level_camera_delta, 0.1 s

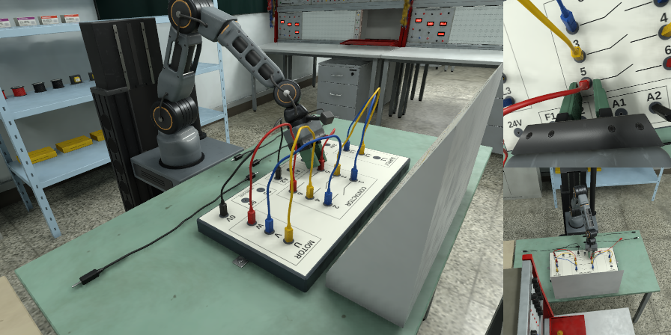R 150 375 742, 36 86 -36, -71 0 -71, 22. Base. Camera 431, -2 46 89, 100 5 0

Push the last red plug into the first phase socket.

R499496502500500500500 B500500500
